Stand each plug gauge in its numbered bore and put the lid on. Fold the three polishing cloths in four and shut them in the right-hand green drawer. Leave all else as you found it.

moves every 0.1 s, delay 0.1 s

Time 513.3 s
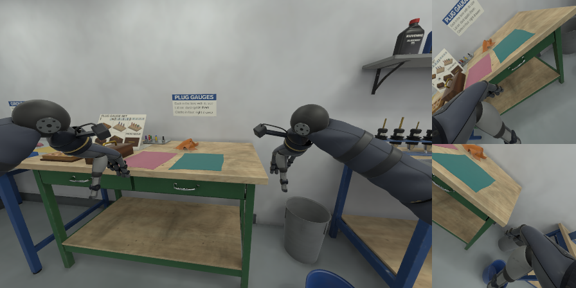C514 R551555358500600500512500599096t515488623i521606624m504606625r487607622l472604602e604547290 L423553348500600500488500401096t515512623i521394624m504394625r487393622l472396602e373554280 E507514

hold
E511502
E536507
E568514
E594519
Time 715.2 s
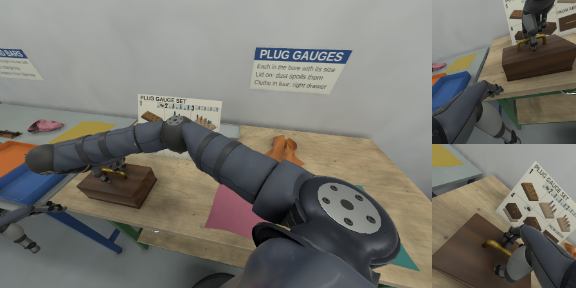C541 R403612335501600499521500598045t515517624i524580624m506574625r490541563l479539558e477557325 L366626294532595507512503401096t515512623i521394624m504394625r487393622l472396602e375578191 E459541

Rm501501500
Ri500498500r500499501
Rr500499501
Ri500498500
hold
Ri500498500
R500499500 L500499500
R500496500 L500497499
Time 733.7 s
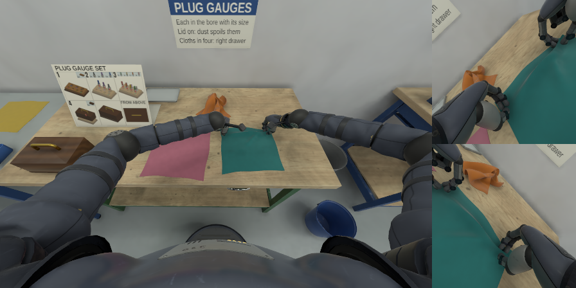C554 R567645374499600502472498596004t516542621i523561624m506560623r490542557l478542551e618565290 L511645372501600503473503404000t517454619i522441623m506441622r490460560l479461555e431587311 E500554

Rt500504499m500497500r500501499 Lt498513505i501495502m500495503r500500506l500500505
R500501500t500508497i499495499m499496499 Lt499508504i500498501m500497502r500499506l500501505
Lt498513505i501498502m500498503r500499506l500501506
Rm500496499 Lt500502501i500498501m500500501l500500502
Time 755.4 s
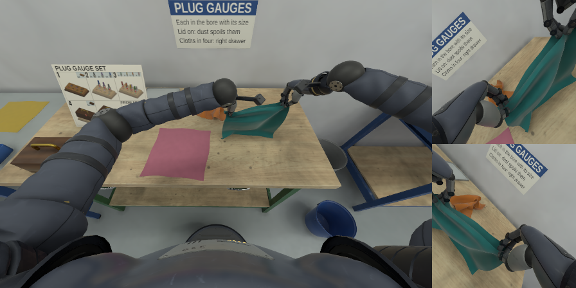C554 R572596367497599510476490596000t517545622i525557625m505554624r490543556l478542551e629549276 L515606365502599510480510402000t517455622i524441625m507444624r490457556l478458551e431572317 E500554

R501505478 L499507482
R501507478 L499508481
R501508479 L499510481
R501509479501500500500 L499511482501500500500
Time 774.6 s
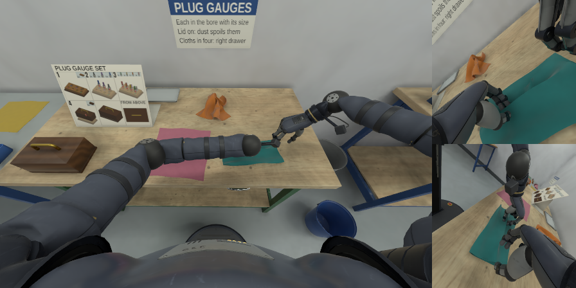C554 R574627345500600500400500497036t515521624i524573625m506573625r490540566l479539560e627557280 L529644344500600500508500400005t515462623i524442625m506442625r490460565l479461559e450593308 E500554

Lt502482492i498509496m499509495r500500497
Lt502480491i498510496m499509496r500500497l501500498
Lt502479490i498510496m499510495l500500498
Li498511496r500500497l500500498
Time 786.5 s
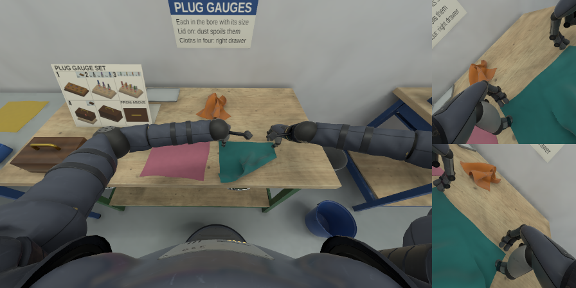C554 R567640353499600500486500599026t515527624i524567625m506567626r490540566l479539559e626557280 L510639354500600500481500402025t515473624i523433625m506433625r490460566l479461560e426584311 E500554

R500507499 L499509502
R500507499 L499507501
R500507500 L500507500
R500506500e498500503 L500506499
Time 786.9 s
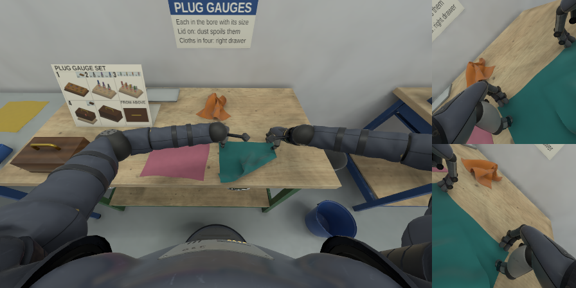C554 R567643352499600500486500599026t515527624i524567625m506567626r490540566l479539559e626559281 L509644355500600500481500402025t515473624i523433625m506433625r490460566l479461560e426586310 E500554

hold
Rm500501500 Lt501500500
L500503500
Rt500500501 Li501501500
R500502500t500502500i500498500m500498500 Lt501498500i501503500m500502500
Rt500505499m500497499 Lt501495499i500501500
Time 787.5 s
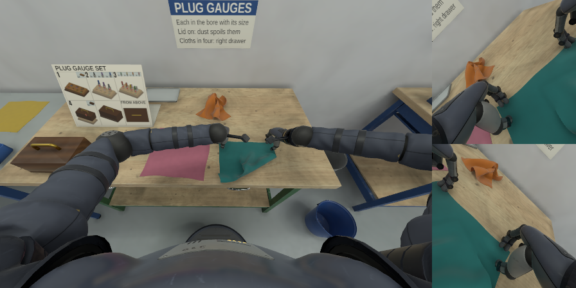C554 R567645353499600500486500599025t515527624i524567625m506567625r490540566l479539559e625559282 L509644356500600500481500402025t514473624i523433625m506433625r490460566l479461560e426586310 E500554

Rt501513497i499494499m500493498r500500497l500500498 Lt502488497i499504499m500505498r500500497l500500498
Rt502517495i499492498m500492497 Lt502484496i499506499m500507498l501500497
Rt501512497i499494498l501500497 Lt501489497i499505499m500505498r500500497
Rt499491503i501503501m500504502r500500502l500500502 Lt500496499r500500497l501499497
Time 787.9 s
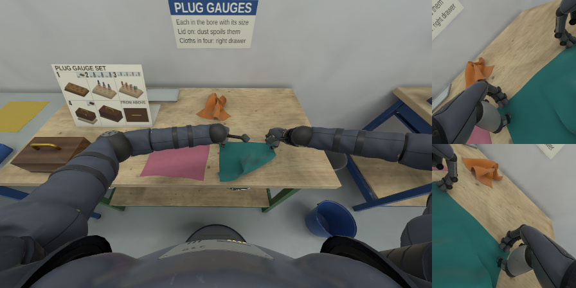C554 R567645353499600500486500599009t516537622i523562624m506561623r490540564l479539558e625559282 L510645356500600500481500402011t516463622i523437624m506438624r490460564l479461558e426586310 E500554

Rt499489504i501504502m500504503 Lt500500501i500501500m500501501r500500497
Rt500495502i500502501m500501501r500500501l500500501 L499502499t499510503i501497501m500496502r500500503l500500503
Rt500497501i500503501m500501501r500500501l500500501 Lt500504501i500500501m500499501r500500503l500501503
Rt500506498i500498499m500497499r500500499l501500499 Lt499507502i501497501m500498501r500500504l500501504
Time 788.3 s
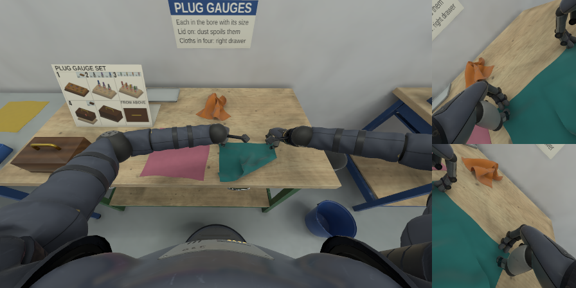C554 R567645353499600500486500599013t515534624i523562625m506562625r490540565l478539559e625559282 L510645356500600500481501402005t516460622i523439624m506440624r490460562l479460556e426587310 E500554

Rt501512496i500495498m500495498r500500497l501500497 Lt500497500i500499500m500502500r500500501l500500501
Rt501513496m500494498l501501497 Lt501491498i500502499m500504499r500499498l500499498
Ri499496499r500500497 Lt501487496i499504499m500505498r500500497l501500497
Rt500503500m500499500r500500497l501500498 Lt501491497r500500497l501500497
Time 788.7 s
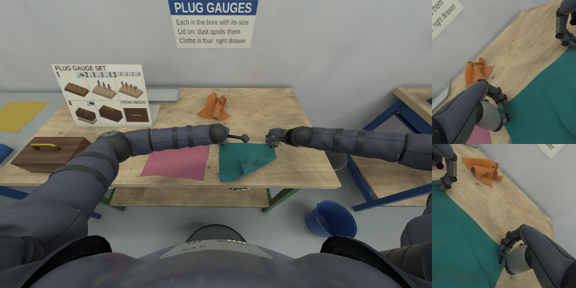C554 R567645353499600500486500599000t516544620i523558623m506557623r490540563l479539557e625559282 L510645355500600500481500402007t515462623i523439624m506441624r490460565l479461559e426587310 E500554

Rt499489504i501504502m500503502r500500504l500499503 Lt501491497i499505499m500505499r500500497l501500498
Rt499489504i501502502 Lm500504499r500500497l500500498
Ri501501502m500502502 Lt499512505i501499502m500497503r500500504l500500504
Rt500498501i500503501m500501501 Lt499507503i501498501m500498502l500500504
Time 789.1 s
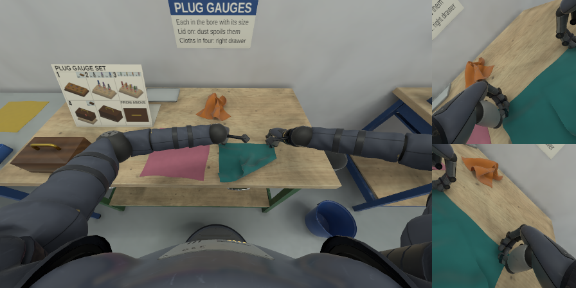C554 R567645353499600500486500599004t516540623i523559624m506557624r490540565l479539558e625559282 L510645355500600500481500402000t516452620i523443624m506445623r490460561l479461555e426587310 E500554

Rt500505499i500501500m500498500r500501498l500501499 Lt499511503i501498501m500497502l500500504
Rt500507498i500500499m500497499r500500497l501500497 Lt499500500m500500501
Rt501510497i499497499m500495498 Lt500495498i500501500m500502499r500499498l500500499
Rt501511496i499495498m499495497r500500497l501501497 Lt501488496i499503499m500505498r500500497l500500497
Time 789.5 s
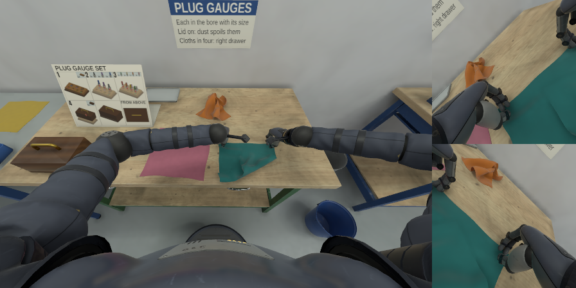C554 R567645353500600500486500599001t515541623i523559624m506557624r490540564l479539558e625559282 L510645356500600500481500402003t515461623i523442624m506444624r490460566l479461559e426587310 E500554

R500501500t502515493i499492497m499492496r500500497l501500497 Lt502482493i499507498m499508496
Rt502518491i499491496m499491495r500500497l500500498 Lt503479490i498510496m499510495r500500497l501500497
Rt499494504i501501502m501500503r500500504l500499504 Lr500500497l501499498
Rm501501503 Lt499506504i501500502m501500503r500500504l500500503
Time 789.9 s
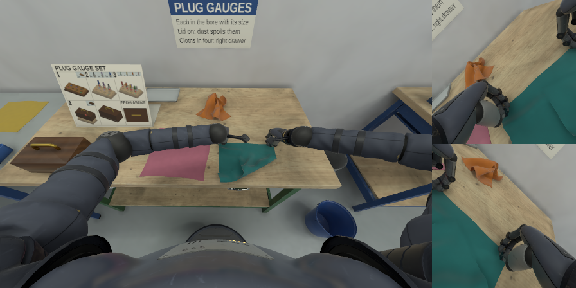C554 R567645353499600500486500599000t516549620i523556623m505552622r490540561l479539555e625559282 L510645355500600500481500402000t516452620i523444624m506447623r490460562l479461556e426587310 E500554

Rt499494504i500500502m501499503 Lm501500503
Rt499501501i500497501m500496501 Lt499505503i501501501m501501502
Ri500496500m500495500 Lt499499501i500505500m500504500
Rt499503500i500495500m500495500 Li500505500m500505500
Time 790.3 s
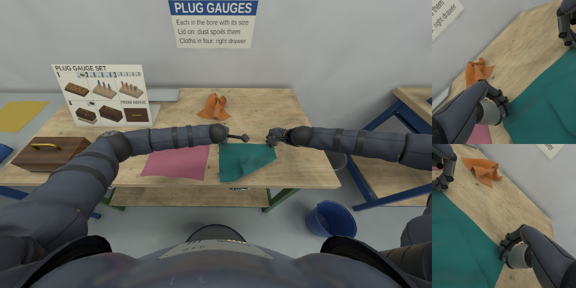C554 R567644353500600500486499599000t516544624i524556625m506552626r490540566l479539559e625559282 L510644356500600501481501402000t516456624i524445625m506448625r491460566l479461559e426587310 E500554

Ri500494500 Lt499497500i500505500
Ri500494499 Li500506499
Rt499504499m500498499 Lt500491497i499506498m499504498r500500499
R500500501t500515494i497492497m499492496r500500499l500501499 L500500501500500500500t501480492i497511496m499510495r500500497l500500498
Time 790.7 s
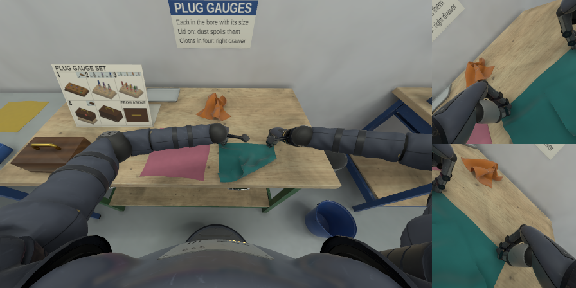C554 R567644353500600501486499599000t516543625i525552626m506548626r490540566l479539559e625559282 L510644356500600501481501402000t516457625i524448626m507451626r491460566l479461559e426586310 E500554

Rt501527488i495486494m498487492r500500497l500500497 Lt502469485i495515493m498514491l501500497
Rt502533485i494483493m497485491l501500497 Lm498514491r500500497
Rt502531485r500500497l501500497 Lt501470485i494515493r500500497l501499497
Rr500500497l501501498 Lt502472486m498512493
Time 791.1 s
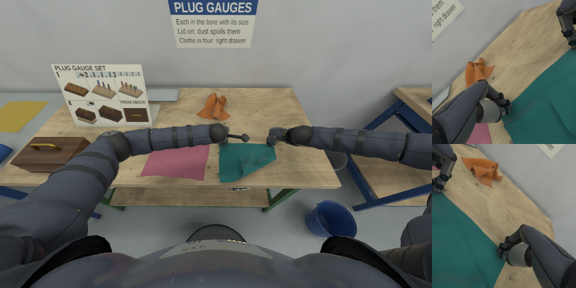C554 R567644353500600500486500599000t516546625i525551626m506546625r490540563l479539557e625559282 L509644356500600501481501402000t517453624i527452625m506455624r491460563l479461557e426586310 E500554

Rt502531485l500500498 Lr499500497l500500498
R500500500r500500497l500500498 Lt503475487r499500497l500500498
Rl500500498 Li495516493l500500498
Rr500501497l500501498 Lr500499497l500499498
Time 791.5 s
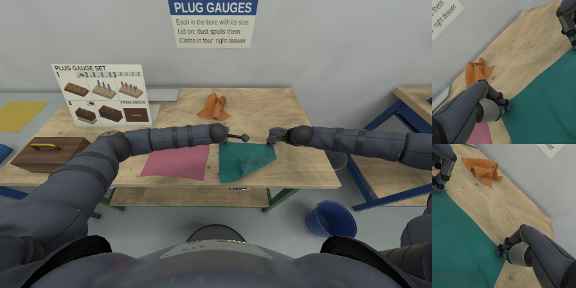C554 R567644353500600500486500599000t517546625i527548625m507546625r490540560l479539554e625559282 L509644356500600501481501402000t516450623i524449626m506455624r490460560l479460554e426586310 E500554

Rl500501498 Ll500499498
Li494513494
Rr499501498l500501499 Lr500499499l500499499
Lr500499499l500499499
Rl500501499 Lr500499499
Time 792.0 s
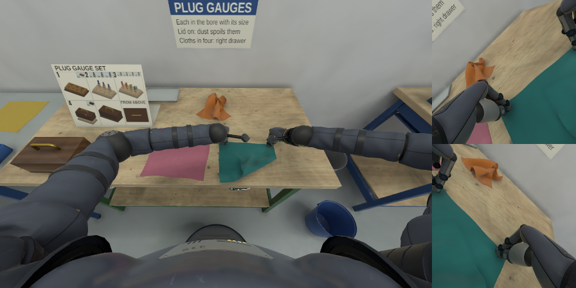C554 R567644353499600500486500599000t517546625i527549625m507546625r490541557l478541552e625559282 L509644356500600501481501402000t516450623i524451625m506456624r490459557l478459551e426586310 E500554

Rr500502499 Li495514493r500499499
Lr500498499
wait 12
R500498500 L500498500
R500495499t501526488i494489495m498490494r500499501l500500501 L500495499t502481491i497511495m499508495r499501502l500501501
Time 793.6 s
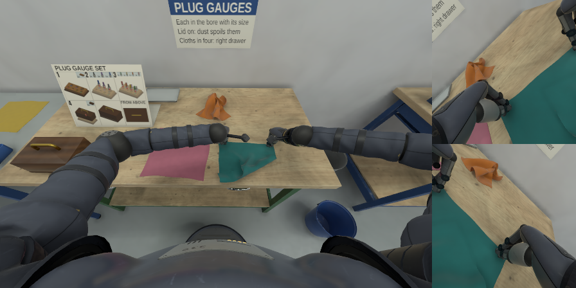C554 R567644353500600500486500599000t517546625i527549625m507546625r490543556l478542551e625559282 L509644356500600501481501402000t516450623i524451625m506456624r490457556l478458551e426586310 E500554

R500492499t499507496i496498498m499502498r500498504l501498505 L500492499t500500498i499499499m500494500r500503503l501502503
R500491498t499499499i498501500m500503500r500498508l501497506 L500491498t499508501i500497500m501492501r500501506l501502507
R499494497501500500500t498486500i498509500m500511501r500499506l501498507 L500494497t499514501i500490500m501485502r500502508l501502507
R499498496501501500500t499494500i499503500m500505501 L500497496t498513502i500496501m500492503
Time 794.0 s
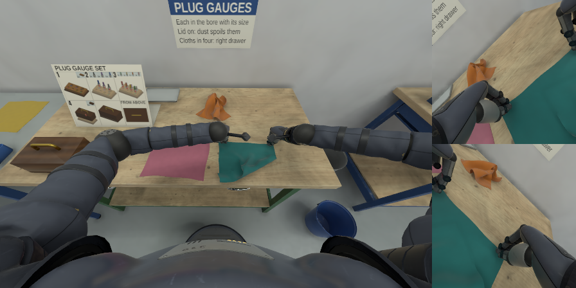C554 R567642352499600500486500599000t516546624i525552626m506548624r490541560l479540555e626558281 L510642355500600501481501402000t516450622i525448625m506453623r490459559l479460554e426585310 E500554

R500500495t499487500i499509499m500513501r500500502 L500499495t498520502i500489501m500484504r500501504
R500500495500501500500t500497500i499503500m500504500r500500502l500500501 L500500495t498511501i499497500m500494501r500500502l500500501
R500500495t500490500i499510500m500511500r500500502l500500501 L500501495t499513500i499489499m500489500
R500499495t500484500i500516500m500516500 L500500495t500517501i499485500m500484500
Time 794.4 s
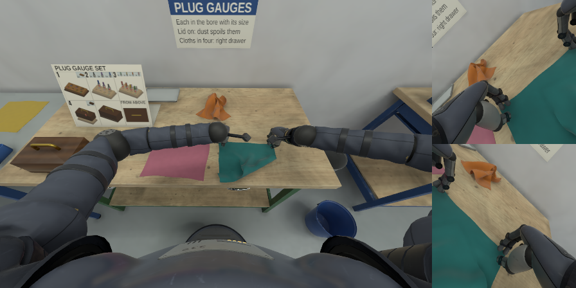C554 R567641351499600501488499599009t515535624i524559625m506559625r490541564l479539559e627558279 L510641353500600501481501402012t514466624i525439626m506439626r490460565l479461559e425586310 E500554

R500499495501501500500t500484500i500516500m500516500r500499501 L500500495t501518501i499483500m500482500
R499500495i500511500m500511500 L500500495i500488500m500487500
R499502495 L500502495
R500503496500501500500t500498500 L500503496
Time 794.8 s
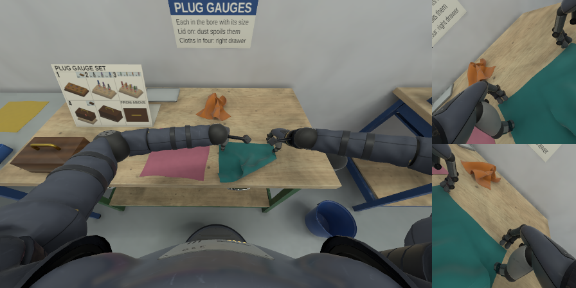C554 R567641349500600502489498599040t515519624i524575625m506575625r490540566l479539560e627558278 L510641351500600501481501402047t515484625i524422626m506422625r490460566l479461559e425586310 E500554

R500504496 L500504497t500501500i500499500
R499505497 L500504497
R499505498 L500505498
R500505500 L500505499
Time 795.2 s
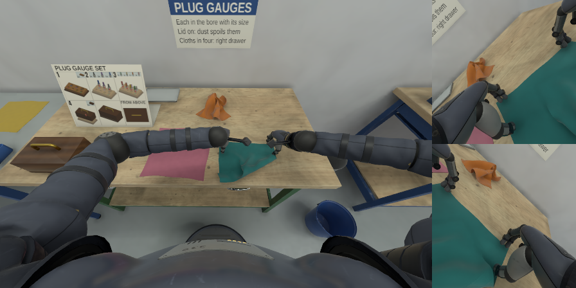C554 R567643347500600502490498599043t515518624i524576625m506576625r490540566l479539560e628559277 L510642350500600501481501402051t515486625i524420626m506420625r490460566l479461559e425587309 E500554

R500505500 L500505500
R500505500 L500504500
R500503500 L500503500
R500503500 L500503500
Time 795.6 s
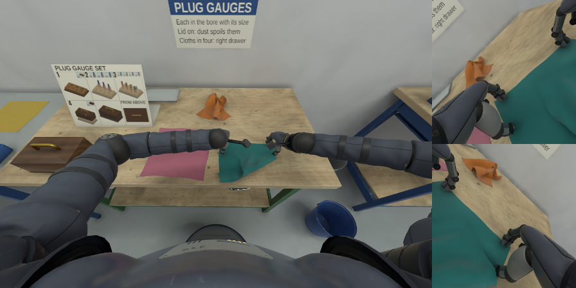C554 R567644347499600502490498599044t515517624i524576625m506576625r490540566l479539560e627560278 L510644350500600501481501402052t515487625i524420626m506420625r490460566l479461559e425588309 E500554

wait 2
R501503500 Lm501500500
hold
Lt500499500i500501500
Lt501494500i500503500m500503500r500500499
Rt502500501 Lt501490499i500505499m499505499r500500497l501500498
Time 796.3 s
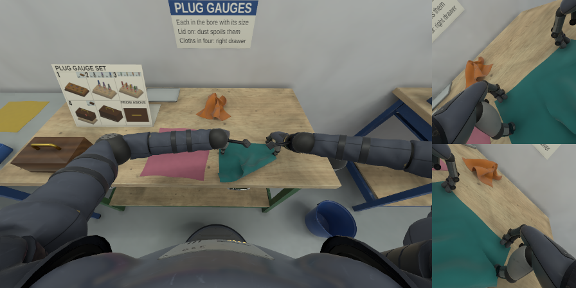C554 R566644347499600502489498599043t514518624i524576625m506576625r490540566l479539560e627560278 L510644350500600501481501402051t515487624i524420626m507420625r490460566l479461559e425588309 E500554

Lt501488499i499506499m499505499
Lt501488498i499506499m500506499r500500497l501499497
Li500505500r500500497l501500497
Lm500504500
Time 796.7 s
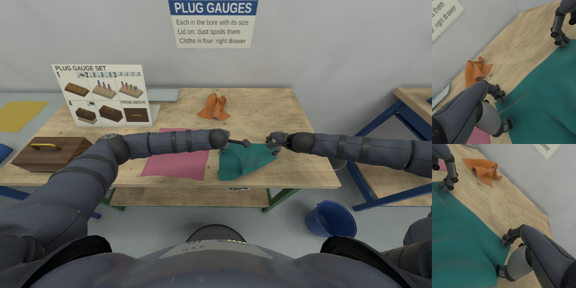C554 R566644347499600502489498599043t515518625i524576625m506576625r490540566l479539560e627560278 L510645350500600501481501402034t516475623i523426625m506426624r490460563l479461557e425588309 E500554

Rt502500500 Lt500499500i500503500r500500497l500500498
Lt499501501r500500497l500500498
Rt501504500i500499500m500499500 Li500502500m500501500r500499498l500499498
Rt501508498i500496499m500496499r500501498l500500498 Ll500499499
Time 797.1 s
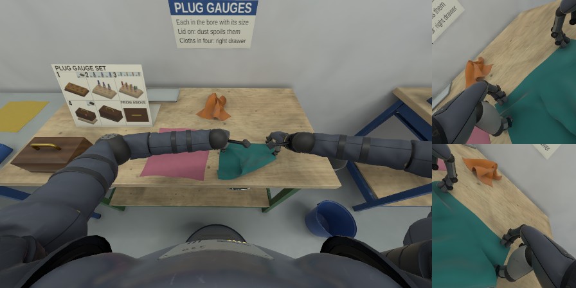C554 R566644347500600502489498599043t515518625i524576625m506576625r490540566l479539560e627560278 L510645350501600501481501402029t516473623i523429625m506429624r490460559l479461554e425588309 E500554

Rt501511498i500495499m500495499r500500497l501500497 Lr500498500l500499500
Lt500502501m500500501r499499502l500500502
Rt501511498i500495499m500495499r500500497l501501497 Lt500498500i500503500m500502500
Rt501509499i499495500r500500497 Lt500497500m500503500r499500500l500499500
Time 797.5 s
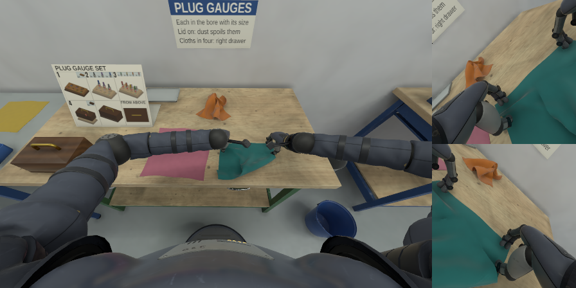C554 R566645347499600502489498599030t516527623i524571624m506572624r490540563l479539557e627560278 L510645350501600501481501402028t516473624i523430625m506430625r490459560l479460554e425588309 E500554

Rt500505500i500497500l501500498 Li500503500r500499498
Rt500500501r500500497l500500498 Lt500499500
Rt499498501i500499500m500499501l500500498 Lt500501500r501500500l501501500
Rt499497501 Lt500501500m500501500r500501501l501501501
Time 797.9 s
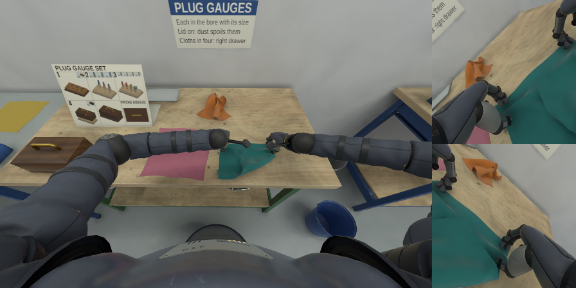C554 R566645347499600502489498599020t516533623i523568624m506568624r490540560l479540554e627561278 L510645350501600501481501402023t516471623i524433625m506433624r490458559l478459554e425588309 E500554

Rt499496501i500500501m500500501r500500501l500500501 Li500501500r500501502
Rt499494502i500503501m500501501r500500507l500499506 Lt500498500i500502500m500501500
Rt499492502i501501501m500500501r500500505l500499504 Lt500492498i499504499m500504499
Rt499495502i500499501m500498501r500500505l500500505 Lt501487496i499507498m500506498r500499498l500499499
Rt500501500i500497500m500498500l500500501 Lt501489497l500499498
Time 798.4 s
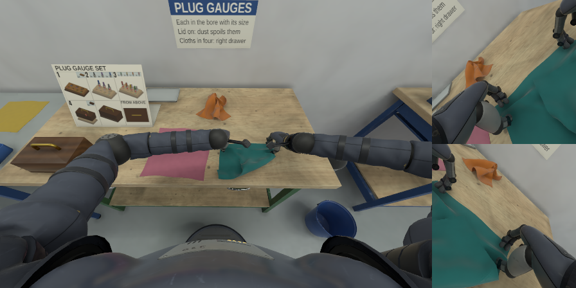C554 R566645347499600502489498599023t516530624i523569625m506568625r490540564l479539558e627560278 L510645350501600501481501402020t516469623i523434625m506434624r490459561l479460555e425588309 E500554

Rt500508498i499495498m500496498r500501499l500501499 Lt500495499r500499497
Rt500509498i500495498m500495498r500500497l501500497 Lt500501501i500501500m500500501r500499497l500499498
Rt500505499i500498499m500497499 Lt499504502i500500501l500499498
Rt500500501r500500497l501501498 Lt499505502i501499501m500499501
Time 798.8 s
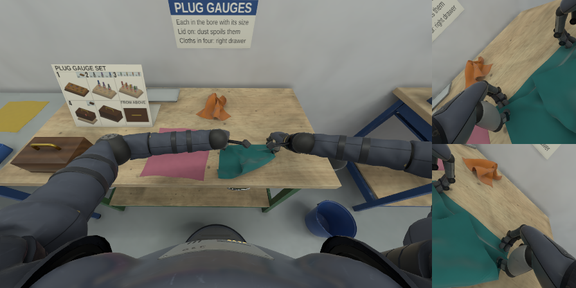C554 R566645347499600502489498599014t515535623i523564624m506564624r490540564l479539557e627560278 L510645350500600501481501402006t516460621i523439623m506439623r490458558l478459553e425588309 E500554

Rt500497501i500501501m500501501r500500497l500501498 Lt499505502i501499501m500499501r500500501l500501500
Rm500502501r499501498 Lr500501502l501501502
Rt500497501m500501501 Lt500504501m500499501r500501503l501502503
Rt500497501r500501501l500500501 Lr500501504l501501503
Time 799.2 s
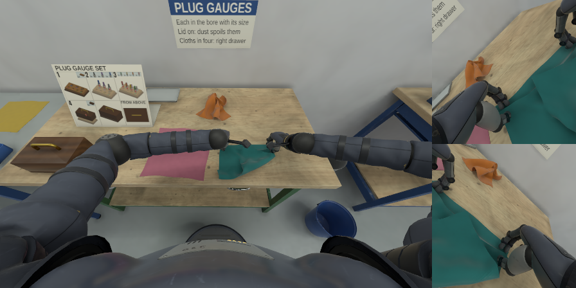C554 R567645347499600502489498599012t515536623i523563625m506564625r490540560l479540555e627560278 L510645350500600501481501402010t515464623i523439624m506438624r490458557l478459552e425588309 E500554

Rt500498501r500500502l500499502 Li500498501r500500502
Rt500501500i500499500m500499500r500500501l500500501 Lt500503501r500500502l500500502
Rt500503499i500498499m500498499 Lt500501501i500501501m500501501r500501505l500501505
Rt501509497i499495499m500495498r500501498l500501498 Lt500497500i500500501m500501500l500501504
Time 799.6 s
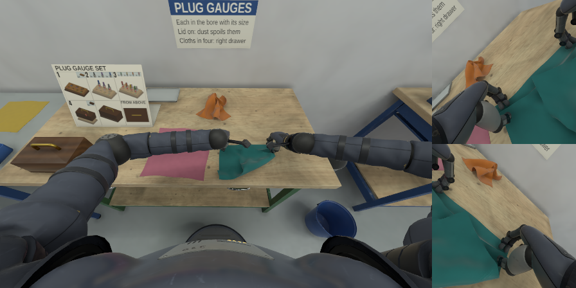C554 R566645347499600502489498599012t515536623i523563625m506563625r490541562l478540556e627560278 L510645350500600501481501402012t515466623i523439624m506438624r490458561l479460555e425588309 E500554

Rt501513495i499493498m500493497r500500497 Lt501489497i499504499m500505498r500501501l500500501
Rt501512496i499494499r500500497l501501498 Lt502484495i499507498m500507497r500500497l501500497
Rt501510496i499494498m500495498r500501497l501501498 Lt502485494i499507497m500508497
Rt502515494i499491497m499493498r500501498l500501498 Lt501486495i499507498m500507498r500500497l501499498
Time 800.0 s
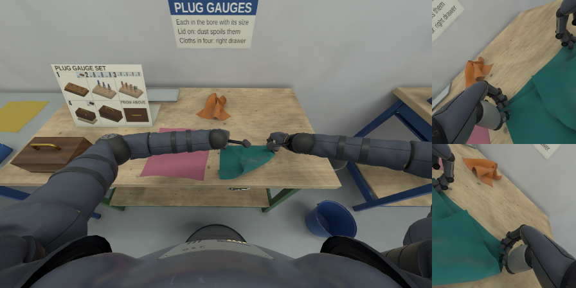C554 R566645347499600502489498599000t516545620i523559624m506558622r490541559l478541554e627561278 L510645350501600501481501402002t516459622i523442624m506442623r490459563l479461557e425588309 E500554

Rt502515493i499490497m499492497r500501498l500501498 Lt501483493i499508497m499508497r500500497l500500498
Rt502516493 Lt502481491i499510496m499509496l500500498
Rt502517492i498488496m500492497r499501499l500500499 Lt502480491i498511496m499510496r499500497l500500498
Rm500492497r499501499 Li498511496m500510495l500499498
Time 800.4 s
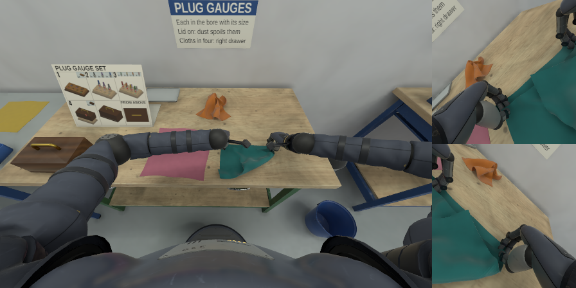C554 R567645347499600502490498599000t517546621i523558624m505556622r490542557l478542552e627561278 L510645350501600501481501402000t516457622i523443624m506443623r491460560l479460554e425588309 E500554

Rt502518492i498488496 Lm500511495r500499498l500499498
Rt502518491m500491496r500501499 Lt502479490i499512496r500499498
Ri498487495 Ll500499499
Rt502519491m500490496 Lr500499499l500499499
Lm499512495
Li497512495r500498499
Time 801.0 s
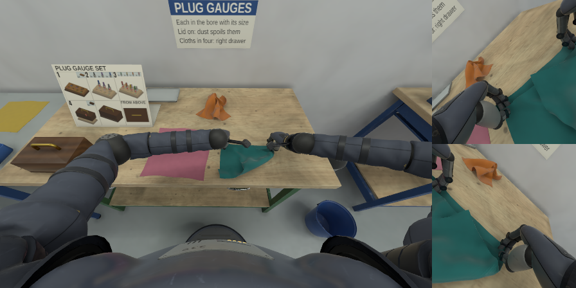C554 R567645347499600502490498599000t517546621i523558625m506555624r490543556l478542551e627561278 L510644350501600501481501402000t517458622i524444624m507444624r490458556l478458551e425588309 E500554

Ri498486495m499490495
Lt502478489
R500499499 L500500500
R500494498t501520490 L500495498
R500486496m500490495 L500487495e498493503
R500477494 L500479493e497489505
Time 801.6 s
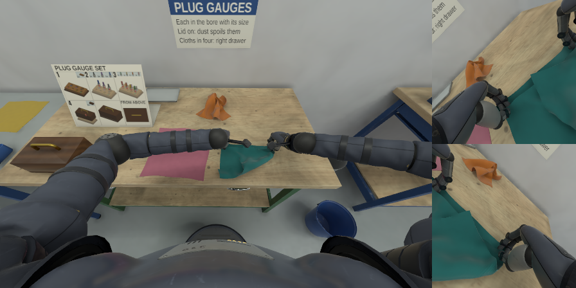C555 R567643346500600502490498599000t517546622i524557625m505555623r490543556l478542551e628560277 L510643349500600500481500402000t517457622i523444624m506446624r490457556l478458551e425588309 E500554

R501471491 L500473490t501478490i498512495e497488505
R500468490 L500470489e498488505
R501467490 L501468489i497513495m499510495
R501468491 L501469488
